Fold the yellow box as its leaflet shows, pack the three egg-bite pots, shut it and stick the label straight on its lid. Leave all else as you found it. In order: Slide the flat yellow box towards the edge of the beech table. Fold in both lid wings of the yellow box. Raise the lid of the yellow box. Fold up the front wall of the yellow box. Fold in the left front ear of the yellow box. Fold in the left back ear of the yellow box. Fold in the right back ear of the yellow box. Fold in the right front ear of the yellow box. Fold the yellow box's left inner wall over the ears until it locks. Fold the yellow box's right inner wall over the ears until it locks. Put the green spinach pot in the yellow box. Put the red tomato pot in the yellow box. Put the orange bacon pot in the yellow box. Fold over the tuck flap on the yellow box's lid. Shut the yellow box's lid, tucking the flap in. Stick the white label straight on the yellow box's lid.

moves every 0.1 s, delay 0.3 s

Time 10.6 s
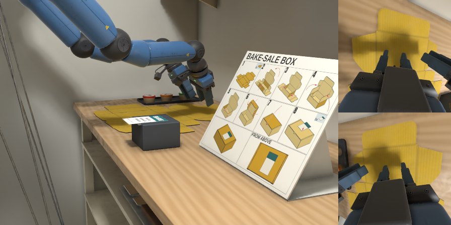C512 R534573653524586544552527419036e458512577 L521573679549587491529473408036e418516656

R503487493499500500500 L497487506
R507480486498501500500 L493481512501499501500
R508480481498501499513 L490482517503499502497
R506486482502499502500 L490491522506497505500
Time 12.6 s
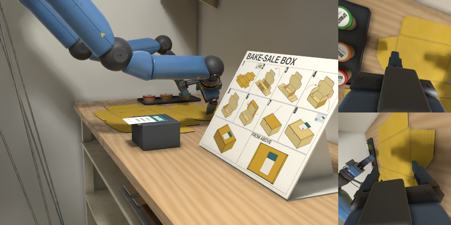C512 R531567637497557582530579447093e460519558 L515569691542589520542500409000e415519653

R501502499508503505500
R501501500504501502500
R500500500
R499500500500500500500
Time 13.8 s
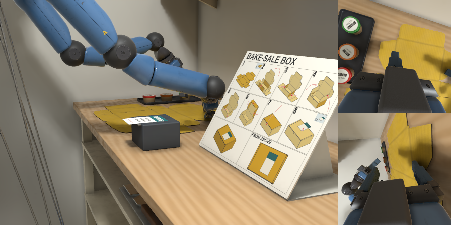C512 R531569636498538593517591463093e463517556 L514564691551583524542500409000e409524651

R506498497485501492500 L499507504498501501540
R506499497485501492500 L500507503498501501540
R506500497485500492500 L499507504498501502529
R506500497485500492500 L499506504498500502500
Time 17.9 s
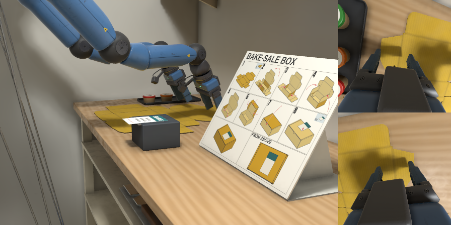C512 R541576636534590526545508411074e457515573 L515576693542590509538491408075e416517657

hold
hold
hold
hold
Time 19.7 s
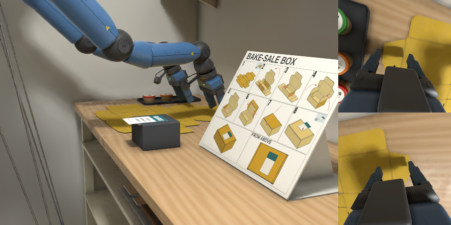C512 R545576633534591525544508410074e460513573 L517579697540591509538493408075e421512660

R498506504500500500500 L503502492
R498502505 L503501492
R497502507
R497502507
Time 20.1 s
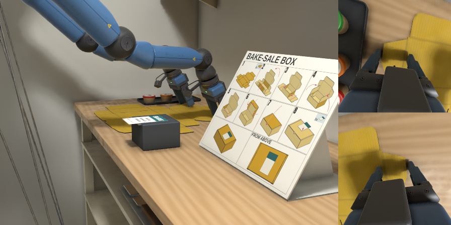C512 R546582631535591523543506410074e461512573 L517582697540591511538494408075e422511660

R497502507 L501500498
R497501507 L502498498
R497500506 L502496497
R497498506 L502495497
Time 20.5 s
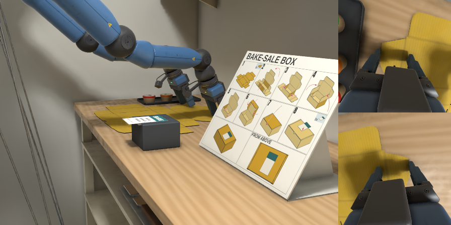C512 R546582632535591521542505409076e462511574 L518582695540591511538495408076e422512659

R497496505 L502495496
R498495504 L502494496
R497495504
R497494504
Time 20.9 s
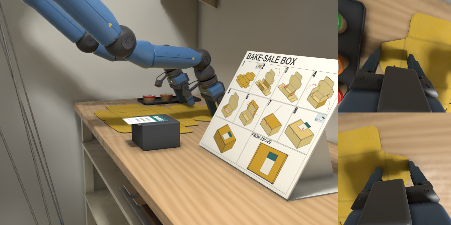C512 R546582633535591521542505409076e461511575 L518581696539591511538495408077e422512659

hold
R500499500 L500499500
hold
hold
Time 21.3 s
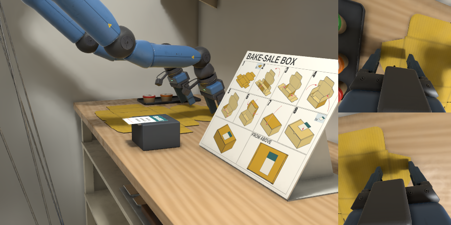C512 R545580634534591522543506410074e461511575 L518580694540591510538494408075e422512659

R500499492498501504500 L498500503498501504500
R501499486496501508500 L496500505496502508500
R501502490497501506500 L497501504497502506500
R501506497 L498505502
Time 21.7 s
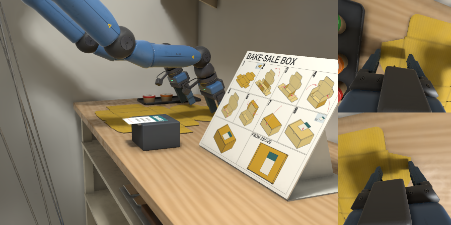C512 R545580633534591522542507410074e461511574 L518580694539591509538493408075e422512659

R500507499 L499507500
R499505500 L500506499
R498502502 L501503497
R498501504 L502501496
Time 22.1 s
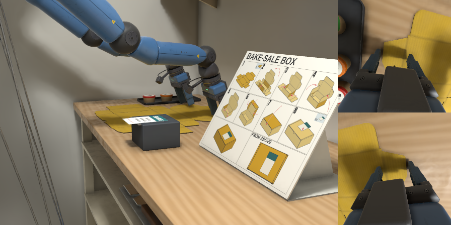C512 R545581630527594519541506409074e464508575 L517581696533594506536493407075e426506662

R498501505 L502501495
R498501506 L503501495
hold
L502501497499500500500
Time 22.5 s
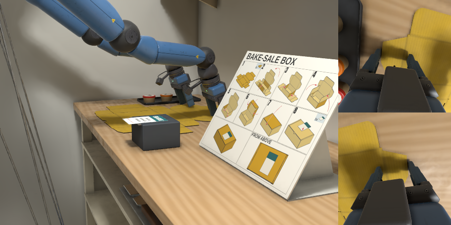C512 R545582631528594519541506409075e465507576 L517582695533594506536493407075e427505662

hold
hold
R499500503 L502500497
R499499503 L502499497
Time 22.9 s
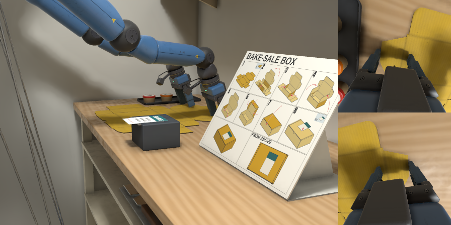C512 R544582631528594518541505409076e465507576 L518582695532594507537494407076e428505661

R499498503 L502498497
R499497503
L501498496
hold
hold
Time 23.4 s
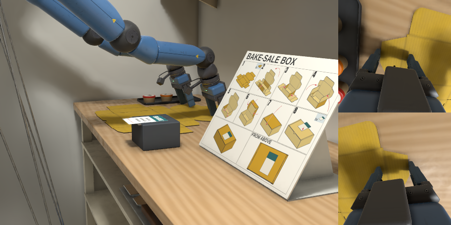C512 R545582631528594518541505409076e465507576 L518582695532595507537494407076e428505661

L501499497
hold
hold
R498499503499499499500 L502499497501500500500
R498498503496499498500 L502498497503500501500
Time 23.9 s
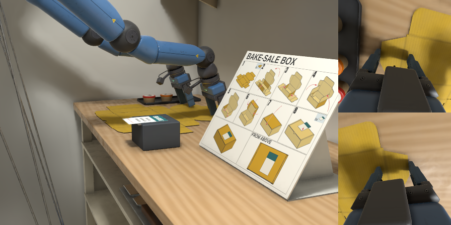C512 R545582631528594518541505409076e465507576 L518582695532595507537494407076e428506661

R498498503496500498500 L502497497504500501500
R499498503497500499500 L502498496504500501500
R499497503497500499500 L501498496503500501500
R499496504497500498500 L501497496503500501500
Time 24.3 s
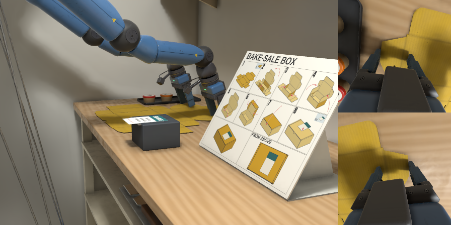C512 R545581631530595514541500409076e464507577 L518581695531595510537498407076e428505660

R498497503497500498500 L502497496503500501500
R498497504497500499500 L502497496503501502500
R498497504497500499500 L502497496504501502500
R498497504497499498500 L502497496504500501500
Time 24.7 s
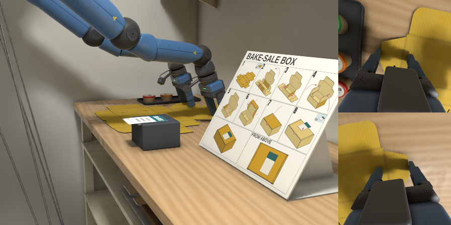C512 R545581632532594508541494409076e464505580 L518581694528594517537505407076e428506658

R498497504497499498500 L502497496504500501500
R498496504497500498500 L502496496503500501500
R499495503497500499500 L501495497502500501500
R499496501 L500495499
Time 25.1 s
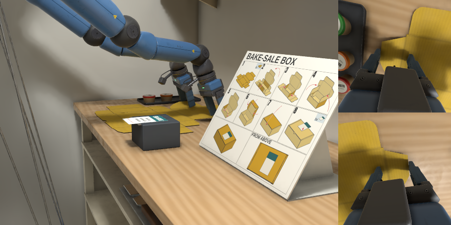C512 R544580632534594502541487410076e464503582 L518580694525594523536513408076e429506657

R499495501 L500496498
R499495501 L500496498
R499495502 L501495498
R499496502 L501495498
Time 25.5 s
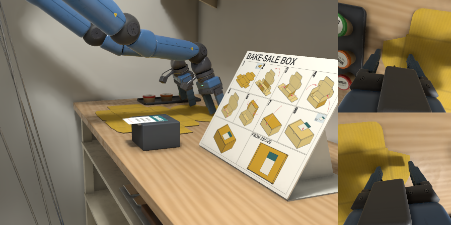C512 R544578633535594499541484410074e464502584 L518578693524594525536515408075e430505655

hold
hold
hold
R499501500502501500500 L500501498499500499500
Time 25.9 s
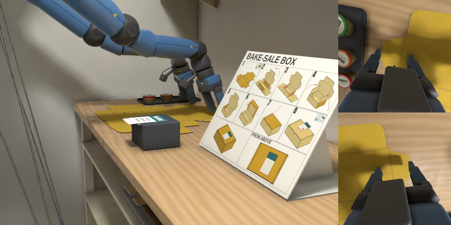C512 R543576634535594499541484410074e464502584 L519576692524594525536515408075e429506655

R497502499505501500500 L499502496497500497500
R496504498507501500500 L499504495495499495500
R496505498508502501500 L498505495495499495500
R496505498509502501500 L499505495495500494500
R496506499508501500500 L499506495494500494500
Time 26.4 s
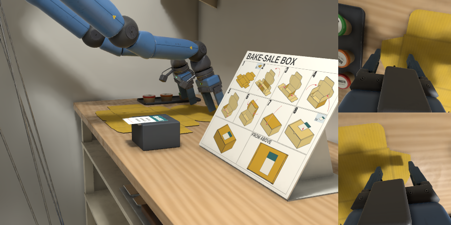C512 R543577634535594502540487409074e462505582 L519577691526594523536513408075e428507654

R497511499505501500500 L499510497
R498513499 L499513499
R494509498 L495509498
R487506497 L488506497
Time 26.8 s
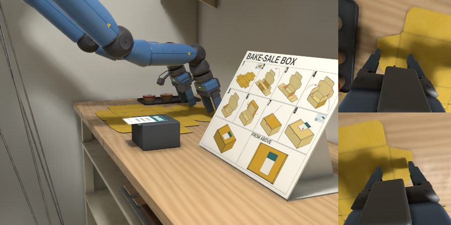C512 R541580633535593513538499408074e459512577 L518580689534593515538502407075e424512655

R479506495 L481506496500501501500
R474506494500501502500 L476506495
R472506493499502502500 L473506494
R471506494 L473506495500501502500
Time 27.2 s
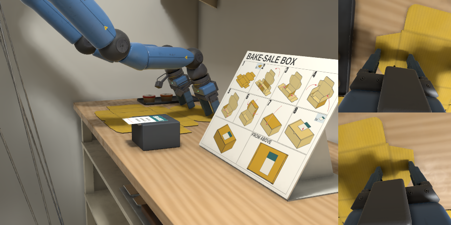C512 R539582633536592515537500407074e456514575 L517582688536592515538500407075e421514654

R472506493 L474506495
R473506493 L475506495500501502500
R478506495499501502500 L479506496
R484504496 L484504497
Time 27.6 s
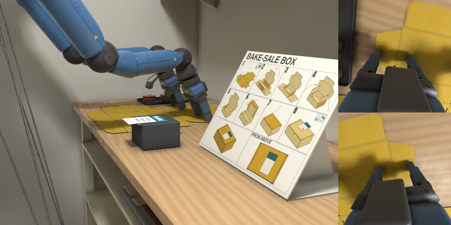C512 R529582630536592514536500407074e447523570 L507582686536592514536500407075e411523651

R490496497 L490496498
R495488499 L496488500
R499488501 L500487501
R500494500
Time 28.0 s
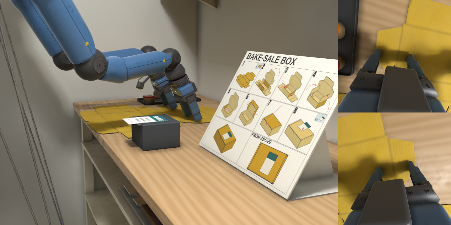C512 R520582628536592513535500406074e440527566 L499582684537592514536500407075e402528649

hold
hold
R501505499 L500505498
R503511499501499500500 L500510497
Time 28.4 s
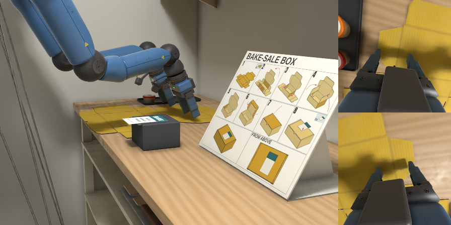C512 R519578628535593513535500406074e440528566 L498578684535593514536500407075e402528649

R503513498 L500512497499500500500
R502511498500499500500 L500511497499499500500
R497507497 L497507498
R493507497 L493506497
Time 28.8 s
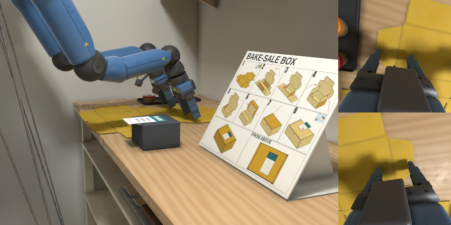C512 R519580628535593514535500406074e440527566 L498580684535593514535501406075e402528649

R490507497 L491507497499501501500
R488507496500501501500 L490507498
R486507496 L488507498499501502500
R486506497 L487506498
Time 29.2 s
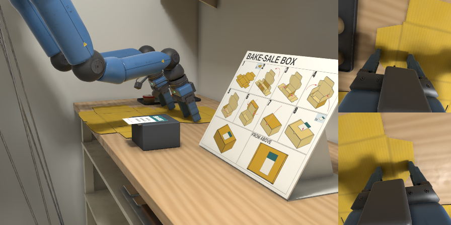C512 R519582627536592514536500407074e439528565 L497582683536592514536500407075e401529648

R490503498 L491502498
R495499499 L495499499
R499498500 L499498500
hold
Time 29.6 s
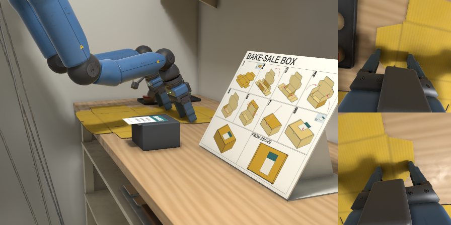C512 R515582626537592514536500407074e436530563 L494582682536592513534500406075e398530647

hold
hold
hold
hold
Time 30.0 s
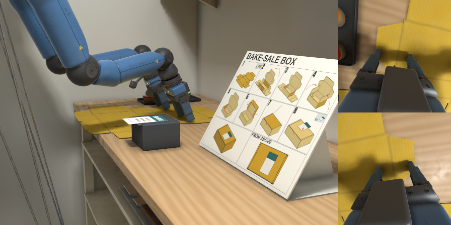C512 R514581626535593514535500406074e435530563 L492582682535593513535500406075e397531647

R500498500 L500497500
R500491500e500491500 L500491500e500491500
R500483500e500482500 L500483500e500482500
R499476500e500478500 L500477500e500478500
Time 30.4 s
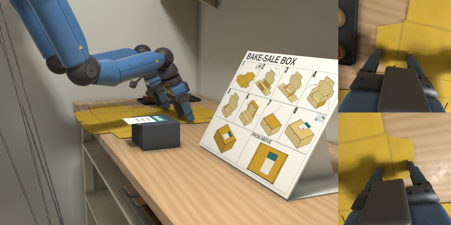C512 R514581626535593514535501406074e435530563 L492581682535593513535500406075e397531647

R499475499e500479500 L499475499e500479500
R499476499e500479500 L499476500e500479500
R500480500e500479500 L500481500e500480500
R500487500e500481500 L500487500e499481500
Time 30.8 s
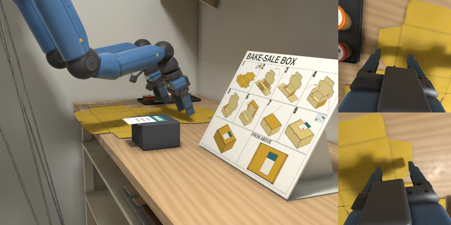C512 R514574626535593514535501406074e435524563 L493575682535593513535500406075e397524647

hold
hold
hold
hold
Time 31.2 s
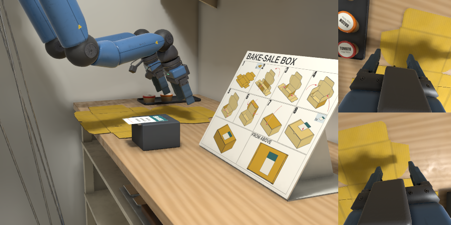C512 R513566626535593514535501406074e435515563 L492566682535593513535500406075e397515647

hold
R502499498504501502495 L488500493500500501485
R504500496509502504500 L475501486499500503500
R505500494513503506500 L464503479498500505500
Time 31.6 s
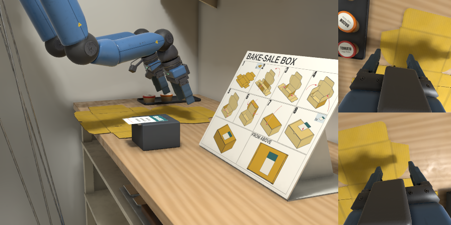C512 R514566626535593514535501406074e435515563 L492566682535593512535500406075e397515647

R506500492515503507500 L457503474498500505500
R507500491516504508500 L454504473498500506500
R508501492516504508500 L454504474498500506500
R508502493516503508500 L454504474498500506500
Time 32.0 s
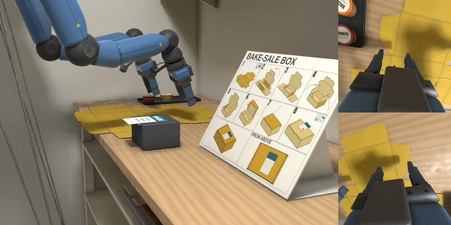C512 R515566624529592526531517407069e436515559 L480567675530595511535500406060e390518644

R508503493516503507500 L454504474498500506500
R507503492516504507500 L454504473498500506500
R507503492516504508500 L454505473497500506500
R507504492517504508500 L454505473497499506500
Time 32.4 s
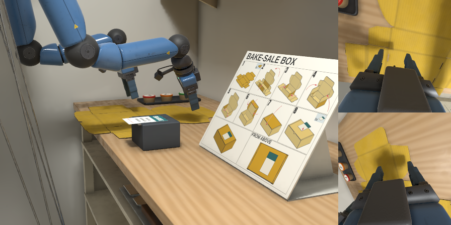C512 R519567620520584550522545414069e437516553 L457568662521597508535500406060e369522636

R507505493517504508500 L454504473498499506500
R507506494516503508500 L454505474498500506500
R507506495516503507500 L455508475497500506500
R506507495516504507500 L456514475497500506500
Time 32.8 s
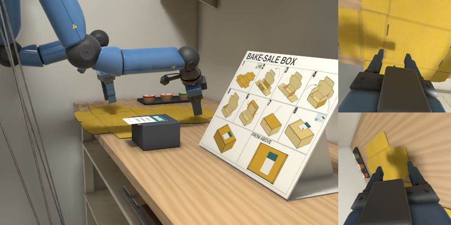C512 R522569617515573566512565425069e439516549 L439570652513599505535500407060e356522633

R505507496515504507500 L459518477498500506500
R504506497513503506500 L467517483498500505500
R503505498509502505500 L477514489498500504500
L488508494
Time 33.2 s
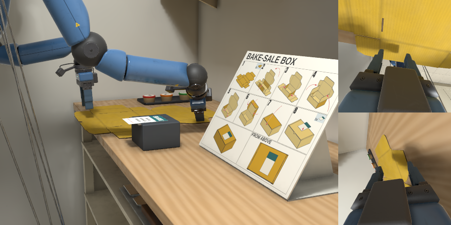C512 R525572615512556582500582443069e444515547 L419575641505600502535500406060e339519632

R501501500501500501500 L497503498
R500500500
hold
hold
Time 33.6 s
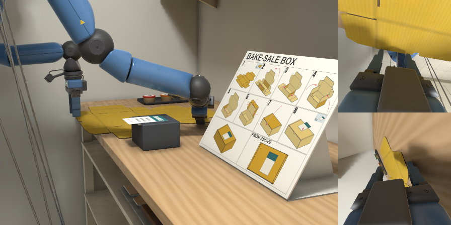C512 R526573614511547587494588453069e448513546 L411580637500600500535500406060e331517633

hold
hold
R499500501
hold
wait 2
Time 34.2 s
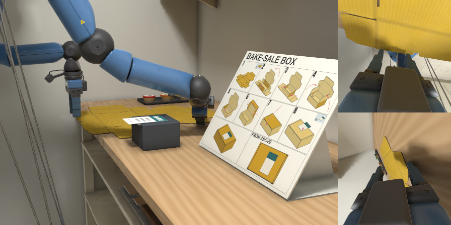C512 R526573614511547587494588453069e449513546 L411580637500600500535500406060e332517633

L499506500
L498511501
L498510501
L499507500
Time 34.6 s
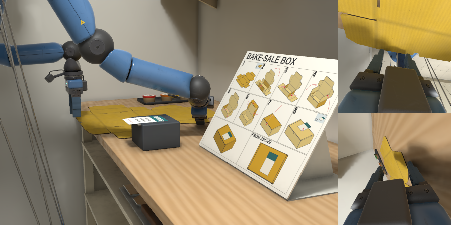C512 R526573614511547587494588453069e448513546 L411580637500600500535500407060e332517633

L500505500
L500506500
hold
hold
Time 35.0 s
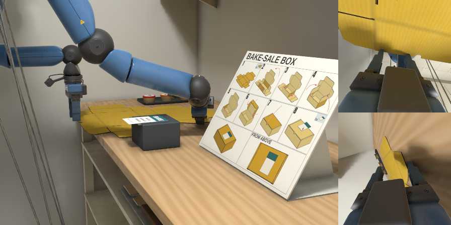C512 R526573614511547587494588453069e448513546 L411584637500600500535500407060e331517633

hold
hold
R498499503500499496500
R497498506499497492497
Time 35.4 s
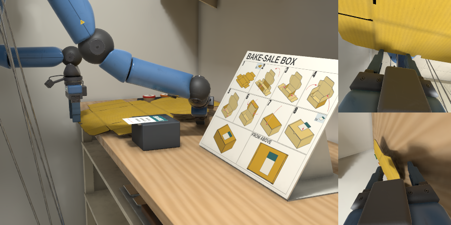C512 R526573614511547587494588453069e448513546 L411585637500600500535500407060e331517633

R496498510498496488500
R495498512498496486500
R494499512499497488500
R495499511499497491493
